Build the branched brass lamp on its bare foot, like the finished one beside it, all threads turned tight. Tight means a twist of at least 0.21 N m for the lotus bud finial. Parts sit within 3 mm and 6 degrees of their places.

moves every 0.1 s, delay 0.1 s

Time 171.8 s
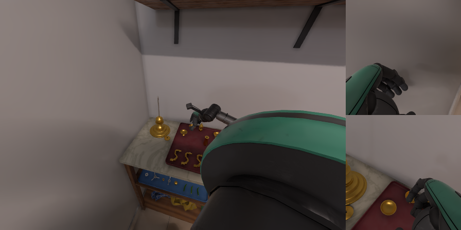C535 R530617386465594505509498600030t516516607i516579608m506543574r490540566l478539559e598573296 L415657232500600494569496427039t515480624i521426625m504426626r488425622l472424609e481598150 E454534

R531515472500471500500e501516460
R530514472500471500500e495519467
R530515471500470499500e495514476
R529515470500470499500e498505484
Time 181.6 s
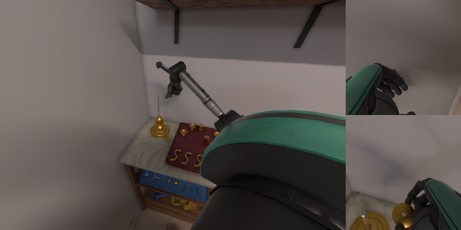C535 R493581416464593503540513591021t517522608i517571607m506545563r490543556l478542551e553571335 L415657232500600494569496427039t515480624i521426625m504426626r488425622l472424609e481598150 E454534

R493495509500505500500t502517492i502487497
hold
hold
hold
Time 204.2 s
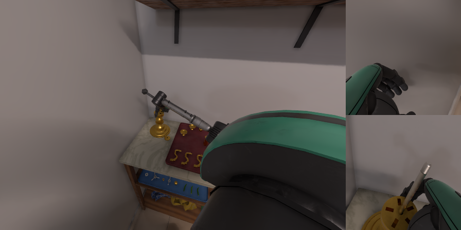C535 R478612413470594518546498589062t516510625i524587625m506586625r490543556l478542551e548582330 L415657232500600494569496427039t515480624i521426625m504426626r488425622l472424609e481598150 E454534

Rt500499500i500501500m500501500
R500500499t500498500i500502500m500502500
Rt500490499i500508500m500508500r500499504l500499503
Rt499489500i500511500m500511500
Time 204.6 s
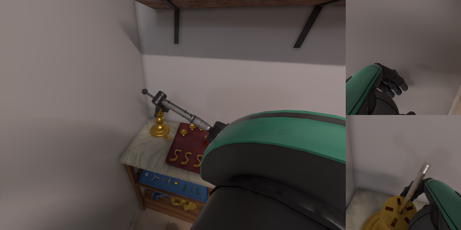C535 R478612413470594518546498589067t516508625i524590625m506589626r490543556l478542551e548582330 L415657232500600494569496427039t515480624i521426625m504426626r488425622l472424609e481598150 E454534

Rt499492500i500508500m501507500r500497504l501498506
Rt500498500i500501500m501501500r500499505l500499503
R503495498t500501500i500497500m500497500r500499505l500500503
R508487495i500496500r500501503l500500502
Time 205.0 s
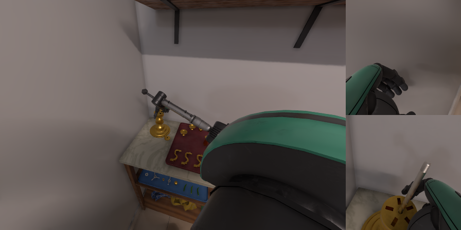C535 R478612413470594518546498589087t515497624i524601625m506598626r490540561l479540556e548582330 L415657232500600494569496427039t515480624i521426625m504426626r488425622l472424609e481598150 E454534

R515482490i500497500r500500502
R521482482l500500501
R525482477l500500501
R526484476r500500501
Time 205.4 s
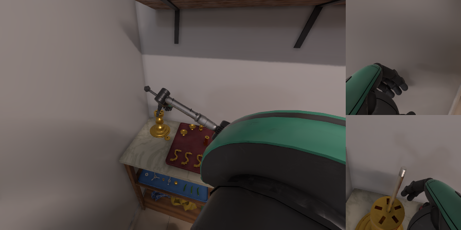C535 R484606409470594518546497589082t515498624i524596626m506595626r490540565l478540558e555580329 L415657232500600494569496427039t515480624i521426625m504426626r488425622l472424609e481598150 E454534

R523487479e531488494
R517490483e525488496
R510493489l501499501
R505497496
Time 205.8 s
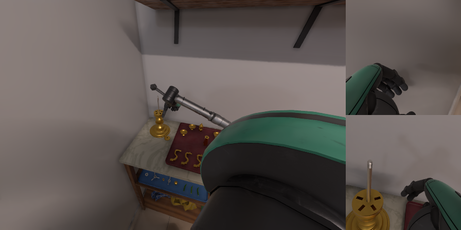C535 R493600401470594519546497589082t515498624i524595626m506595626r490540566l478540559e568576327 L415657232500600494569496427039t515480624i521426625m504426626r488425622l472424609e481599150 E454534

hold
hold
hold
hold
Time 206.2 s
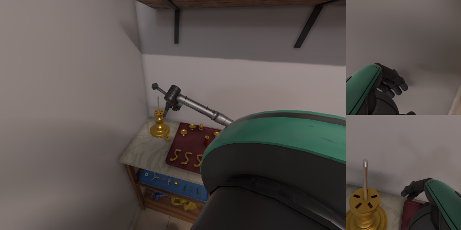C535 R495599399470594518546497589082t515498624i524595626m506595626r490540566l479539560e570575326 L415657232500600494569496427039t515480624i521426625m504426626r488425622l472424609e481598150 E454534

hold
R500501500
R500501501
hold
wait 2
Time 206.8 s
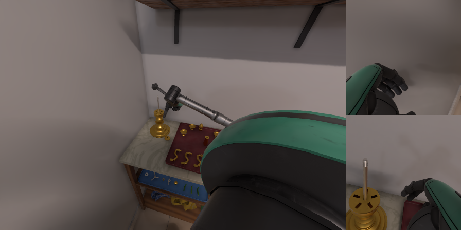C535 R495599399471594518546497589082t515498624i524595626m506595626r490540566l479539560e570575326 L415657232500600494569496427039t515480624i521426625m504426626r488425622l472424609e481598150 E454534

Rm500499500
Rt500498500i498503500m500487498
Rt500494499i495507499m499463483
Rt500491499i493509499m500453460
Rt500492499i494506499m501468456
Ri496503499m501488470
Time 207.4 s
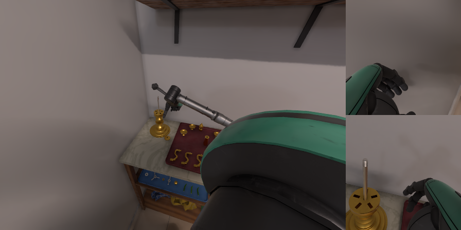C535 R495599399471594518546497589074t515494624i520601625m505566615r490540566l479539560e570575326 L415657232500600494569496427039t515480624i521426625m504426626r488425622l472424609e481598150 E454534

hold
Rm500499496
hold
R501502498500497500500t500505501i500495501
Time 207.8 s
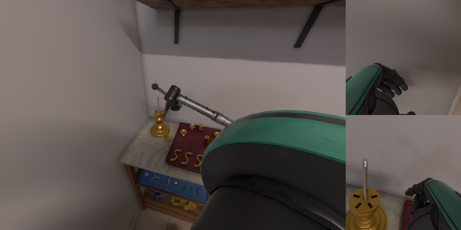C535 R495599399471594518546497589071t515488623i515603625m506544575r490540566l479539560e570575326 L415657232500600494569496427039t515480624i521426625m504426626r488425622l472424609e481598150 E454534

R503504495500492499500t500510501i500489501
R505508493501487498500t500514501i500489500
R507511490502483498500t500512497i500493498
R508514488502479497500t500511491i500493490
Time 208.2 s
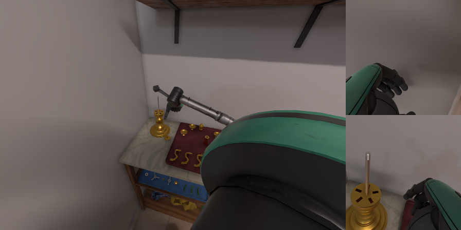C535 R496601398470594516536496593054t515498624i515591626m506543575r490540566l479539560e575573324 L415657232500600494569496427039t515480624i521426625m504426626r488425622l472424609e482598150 E454534

R509515486502476496500t501513483i501489482
R509516485503474496500i501490485
R510517484503473497500t500510491i501491492
R511517484503473497500t500510497i501490498
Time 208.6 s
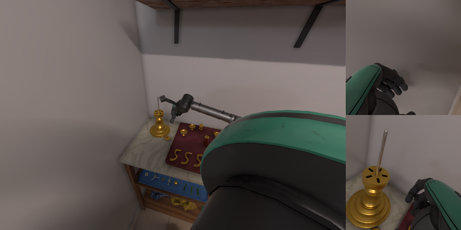C535 R500607392471595509503491600031t517515609i516578609m506543575r490540566l479539560e586569317 L415657232500600494569496427039t515480624i521426625m504426626r488425622l472424609e481598150 E454534

R511517485503473496500t501511499i501489500
R510517485503473496500t501509500i501495500
R510517485503474496500t501503500i500499500
R510517485503474496500t500498499i501495498m500500498r500500499l500500499
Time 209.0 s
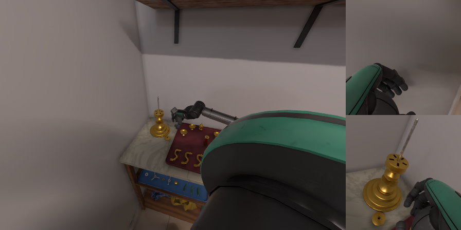C535 R504615385474596502463488592013t517527607i517567608m506543575r490540566l479539560e593570308 L415657232500600494569496427039t515480624i521426625m504426626r488425622l472424609e481598150 E454534

R510517485503473496500t499495500i500497500m500500499r499500500l500501500
R510517485503473496500t500502500
R510517485504473496500m500500501
R510517485504473496500t500502499i500498499
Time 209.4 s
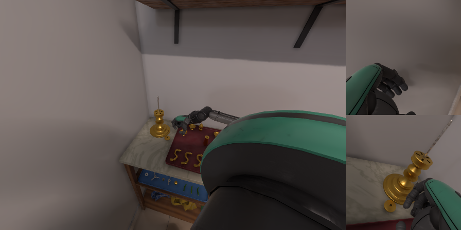C535 R509622378480598498430487571013t517525607i518564608m506543573r490540566l479539560e596566306 L415657232500600494569496427039t515480624i521426625m504426626r488425622l472424609e481598150 E454534

R510517485503473496500t501507497i502491496m500500498r500500498l500500498
R510517485503473496500t500501500i500501500m500500501r501500500l500499500
R509517484503473496500e496501505
R509517484503473495500i499505502r500500501
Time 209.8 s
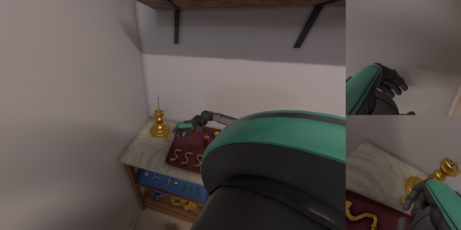C535 R513629372486599496408489538005t518532605i519560606m506543573r490540565l478539559e596567305 L415657232500600494569496427039t515480624i521426625m504426626r488425622l472424609e481598150 E454534

R510516485503472495500
R510517485503473496500
R510516485503475496500
R509514487503478496500
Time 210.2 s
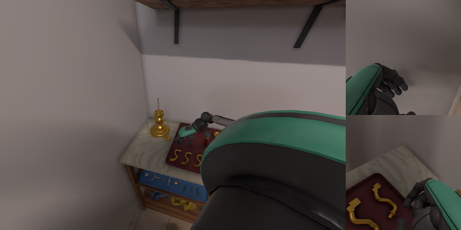C535 R517636366493600497400494503009t517530606i518565608m506543575r490540566l478539560e594568308 L415657232500600494569496427039t515480624i521426625m504426626r488425622l472424609e481598150 E454534

R507512489502481497500
R505509491501484498500e497496507
R504507493501488498500e498495506
R503504496501493498500
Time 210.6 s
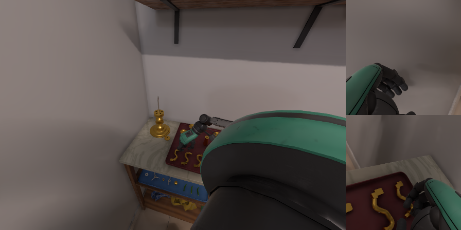C535 R521642360499600499405499470009t517530606i518565608m506543575r490540566l478539560e593567311 L415657232500600494569496427039t515480624i521426625m504426626r488425622l472424609e481598150 E454534

hold
hold
hold
R501507493
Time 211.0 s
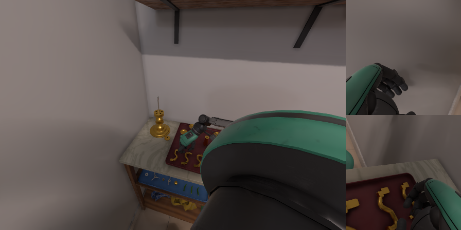C535 R522643360500600500407501464009t517530606i518565608m506543575r490540566l478539560e592566312 L415657232500600494569496427039t515480624i521426625m504426626r488425622l472424609e481598150 E454534

R501514488
R501517487
R500515490500500501500
R500513494
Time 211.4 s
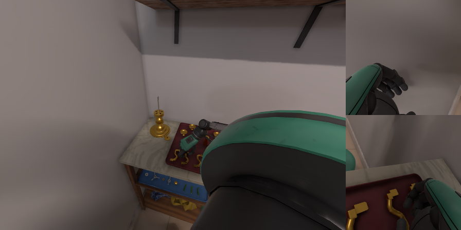C535 R522648356501600500407501464009t517530606i518565608m506543575r490540566l478539560e593568310 L415657232500600494569496427039t515480624i521426625m504426626r488425622l472424609e481598150 E454534

R500510498
R500505500
R500502500
hold
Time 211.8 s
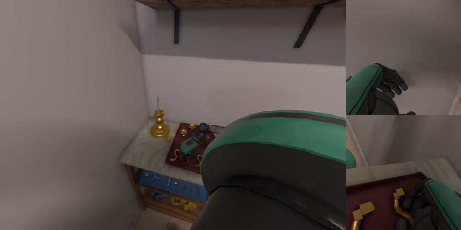C535 R522653354500600500407500464009t517530606i518565608m506543575r490540566l478539560e592570309 L415657232500600494569496427039t515480624i521426625m504426626r488425622l472424609e481598150 E454534

hold
Rt500503500i500497500
Rt500505500i500495500
hold
Ri501495500
Ri500495500
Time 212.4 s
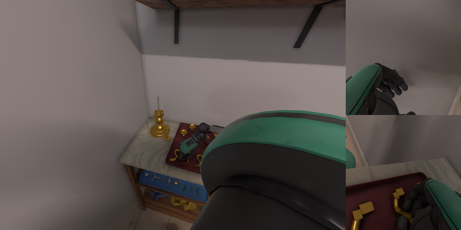C535 R522653354500600500407500464003t517534606i518560608m506543575r490540566l478539560e592570309 L415657232500600494569496427039t515480624i521426625m504426626r488425622l472424609e481598150 E454534

Rt500501500i500495500
Rt501502500i501495500
Rt500501500i500500499
Rt500501499i500498498m500500499r500500499
Rt501503498i501496497m500500497r500500497l501501498
Rt501505497i501494497
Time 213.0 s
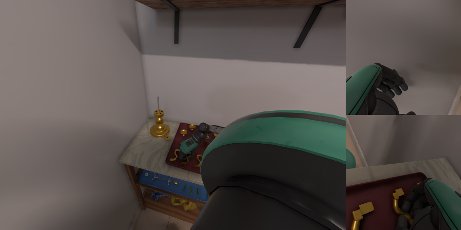C535 R522653354500600500407500464000t517535606i519556608m506543574r490540566l478539560e592570309 L415657232500600494569496427039t515480624i521426625m504426626r488425622l472424609e481598150 E454534

Rm500500497r500500497l501501497
Rt500506498i501494498m500500497r500500497
Rm500500497r500500497l500500498
Rm500500497r500500497l500500498
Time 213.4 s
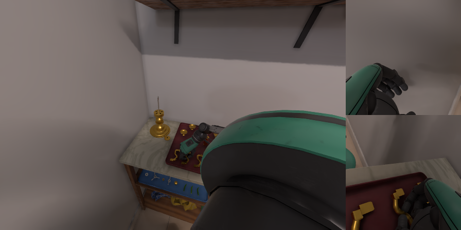C535 R522653354500600500407500464000t518536606i519555608m506543570r490540562l479540556e592570309 L415657232500600494569496427039t515480624i521426625m504426626r488425622l472424609e481598150 E454534

R500499500t501506497i501494497m500500497r500500497l500500498
R500495500
R500489500m500500497r500501497l500501498
R500480500
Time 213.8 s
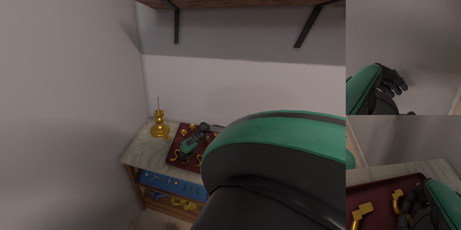C535 R522651354500600500407500464000t518536606i519555608m506543567r490540559l479540554e593570308 L415657232500600494569496427039t515480624i521426625m504426626r488425622l472424609e481598150 E454534

R500472500e507487499
R500466500m500501498r500501499l500501498
R499464500
R499468500
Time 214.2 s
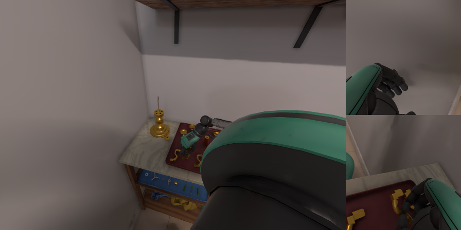C535 R522639354500600500407500464000t518536606i519555608m506544564r490542557l478541551e595566307 L415657232500600494569496427039t515480624i521426625m504426626r488425622l472424609e481598150 E454534

R500476500m500501499r499502499
R500487500
hold
R500499500
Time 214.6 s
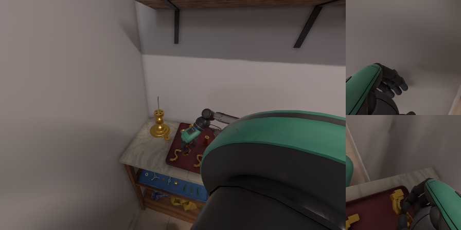C535 R522631354500600500407500464000t518536606i519555608m506545563r490543556l478542551e597565305 L415657232500600494569496427039t515480624i521426625m504426626r488425622l472424609e481598150 E454534

hold
R499499499499501500500
R493498497498505502500
R486497495496509503500
R479495492494514505500
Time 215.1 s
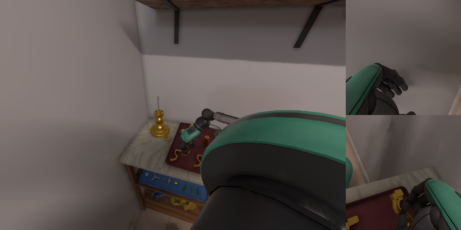C535 R522630354500600499406499465000t518536606i519555608m506545562r489543556l478542551e597565305 L415657232500600494569496427039t515480624i521426625m504426626r488425622l472424609e481598150 E454534

R474494490492518507500e501505494
R470493488490521509500e502506491
R467492486489523510500e502508489
R465492486489524510500e502509488
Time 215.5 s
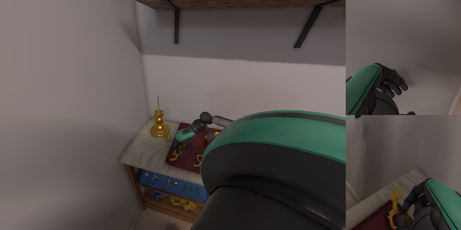C535 R510628349488599489401487492000t518536606i519555608m506545562r489543556l478542551e597568303 L415657232500600494569496427039t515480624i521426625m504426626r488425622l472424609e481598150 E454534

R466493485489524510500e502507489
R466492487489524510500
R467493488489524509500
R469492491487524508500
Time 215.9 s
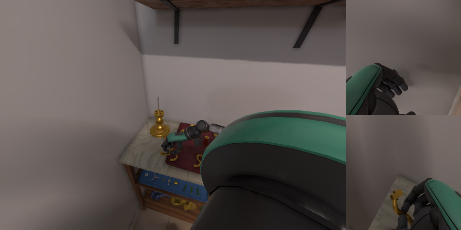C535 R495625343469593480408476529000t518536606i519555608m506545562r489543556l478542551e598570299 L415657232500600494569496427039t515480624i521426625m504426626r488425622l472424609e481598150 E454534

R472491495486523508500
R476490501485522508500
R479490506483521507500
R484490511480520506500
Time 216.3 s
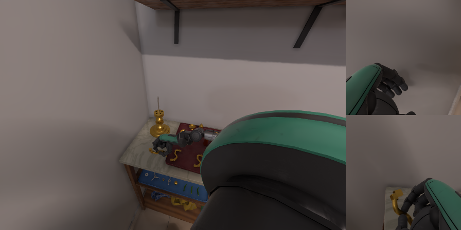C535 R482621341452584476426476563000t518536606i519555608m506545562r489543556l478542551e597570301 L415657232500600494569496427039t515480624i521426625m504426626r488425622l472424609e481598150 E454534

R488490517479519505500
R494490524478517504500
R498490530476515503500
R503490537475513503500
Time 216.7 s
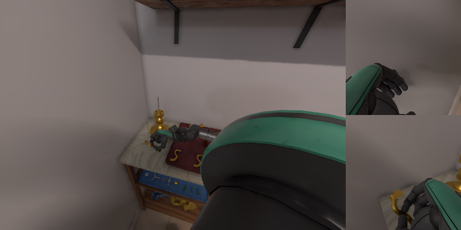C535 R476617348438571467448494585000t518536606i519555608m506545562r489543556l478542551e593578301 L415657232500600494569496427039t515480624i521426625m504426626r488425622l472424609e481598150 E454534

R508490541475511502500
R511490544474510502500
R513490546474509502500
R513491546473509502500
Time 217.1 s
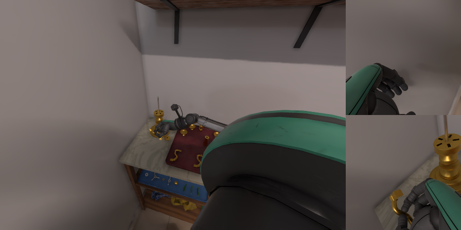C535 R478612364429554454463526589000t518536606i519555608m506545562r489543556l478542551e588577309 L415657232500600494569496427039t515480624i521426625m504426626r488425622l472424609e481598150 E454534

R513490546474509502500
R513490544475508502500
R513491542476508502500
R511492536479507502500
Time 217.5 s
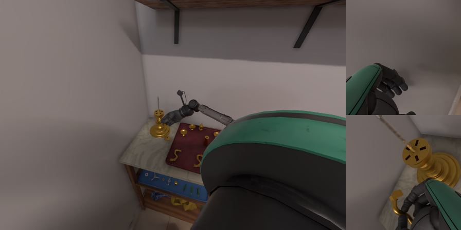C535 R483608380422534447470554579000t518536606i519555608m506545562r489543556l478542551e578576320 L415657232500600494569496427039t515480624i521426625m504426626r488425622l472424609e481598150 E454534

R508493530483506502500
R506495523487505501500
R504496516491503500500
R502498508496502500500
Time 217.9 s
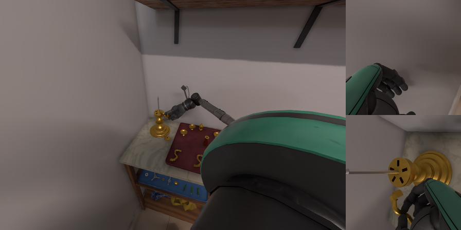C535 R487604396416514447475576560000t518536606i519555608m506545562r489543556l478542551e568575327 L415657232500600494569496427039t515480624i521426625m504426626r488425622l472424609e481598150 E454534

R501498502499501500500
hold
hold
R498501504500502500500
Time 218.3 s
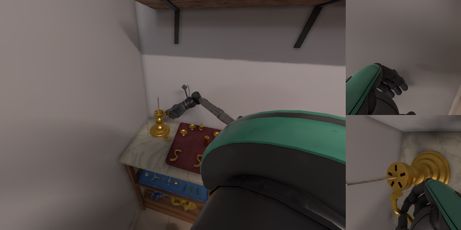C535 R487603398415512448476578557000t518536606i519555608m506545562r489543556l478542551e566575328 L415657232500600494569496427039t515480624i521426625m504426626r488425622l472424609e481598150 E454534

R495502507500504501500
R494502507500505501500
R495502506501505501500
R497502503
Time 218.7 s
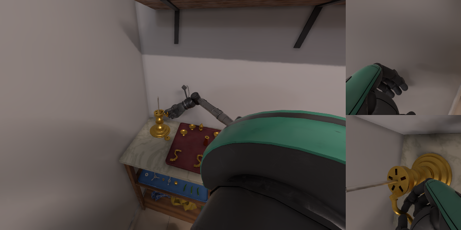C535 R486604400413511452478578558000t518536606i519555608m506545562r489543556l478542551e565575328 L415657232500600494569496427039t515480624i521426625m504426626r488425622l472424609e481598150 E454534

R498503500
R498503499
R498503499
R499502499t500505498i501493496
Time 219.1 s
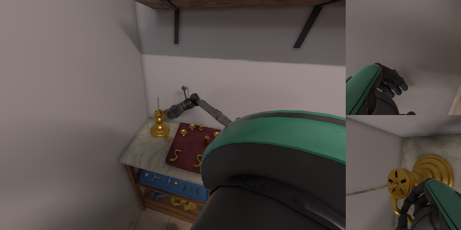C535 R484605401412511454479577560000t518536606i519555608m506545562r489543556l478542551e564576328 L415657232500600494569496427039t515480624i521426625m504426626r488425622l472424609e481598150 E454534

R500502499
R500503500
R500504500
R500503500
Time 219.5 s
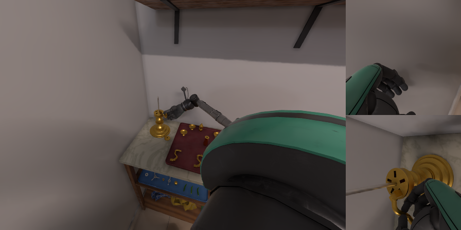C535 R484606401412511454479577560000t517536606i519555609m506545562r489543556l478542551e564577328 L415657232500600494569496427039t515480624i521426625m504426626r488425622l472424609e481598150 E454534

hold
hold
hold
R500500499
R501501499
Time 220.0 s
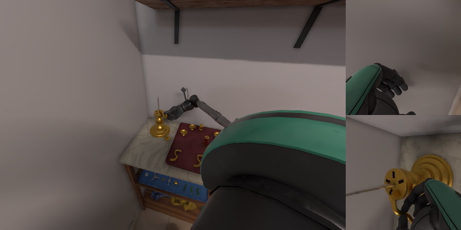C535 R484607401412511454479577560000t517536606i519555609m506545562r489543556l478542551e563577328 L415657232500600494569496427039t515480624i521426625m504426626r488425622l472424609e481598150 E454534

R501504499
R500505499
hold
hold
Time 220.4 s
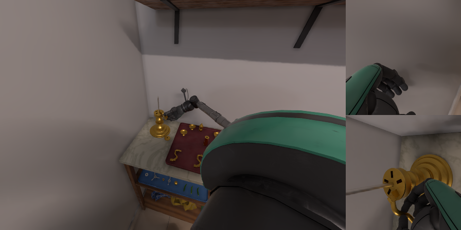C535 R484609400412511454479577560000t516536606i519555609m506545562r489543556l478542551e563578328 L415657232500600494569496427039t515480624i521426625m504426626r488425622l472424609e481598150 E454534

R501500500
hold
R500499499
R501493499
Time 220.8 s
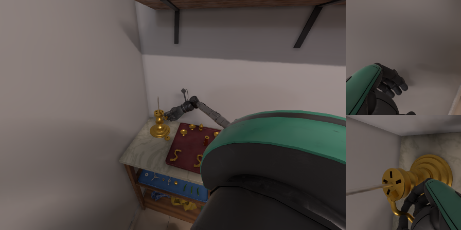C535 R484609400412511454479577560000t516536606i519555609m506545562r489543556l478542551e563578328 L415657232500600494569496427039t515480624i521426625m504426626r488425622l472424609e481598150 E454534

R502488499
R508485495
R512486491
R509490493e516493496
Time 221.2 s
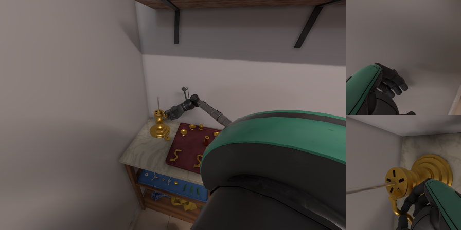C535 R486605400412511454479578559000t517536606i519555609m506545562r489543556l478542551e566576327 L415657232500600494569496427039t515480624i521426625m504426626r488425622l472424609e482598150 E454534

R503496497
hold
hold
hold
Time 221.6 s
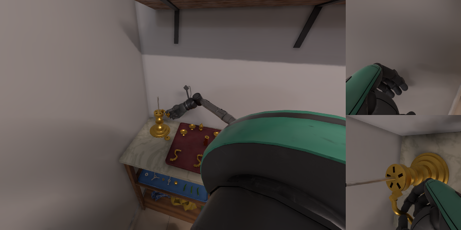C535 R488603398412511454479577560000t517536606i519555609m506545562r489543556l478542551e570575326 L415657232500600494569496427039t515480624i521426625m504426626r488425622l472424609e481598150 E454534

hold
R500499500497499500500
R499498501495498499500
R498498501495498499500
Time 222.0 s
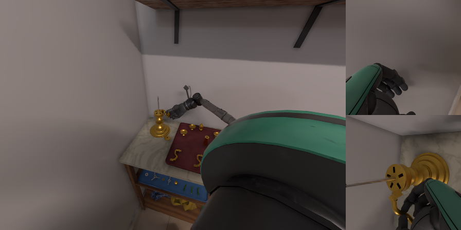C535 R488603398412510454478578558000t517536606i519555609m506545562r489543556l478542551e569575327 L415657232500600494569496427039t515480624i521426625m504426626r488425622l472424609e481598150 E454534

R499499501496498499500
R499499500
hold
hold
